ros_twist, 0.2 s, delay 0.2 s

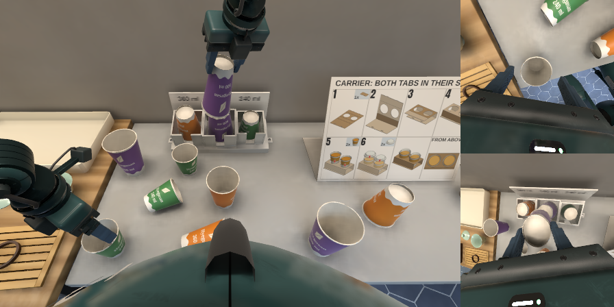R 572 16 321, 40 27 -88, 34 -93 -13, 52. L 290 282 126, 7 -6 -100, -50 -87 1, 90. Base. Head 0 49. Camera 108 0 554, 66 0 -75, 0 -100 0

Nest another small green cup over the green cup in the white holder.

right_twist: {linear: {x: 0.019, y: 0.013, z: -0.030}, angular: {x: -0.26, y: -0.01, z: -0.14}}
right_gripper: {position: 0.051}
left_twist: {linear: {x: 0.000, y: 0.000, z: 0.000}, angular: {x: 0.01, y: 0.00, z: 0.03}}
left_gripper: {position: 0.090}
cmd_vel: {linear: {x: 0.000, y: 0.000}, angular: {z: 0.00}}
head: {pan: 0.00, tilt: 0.00}
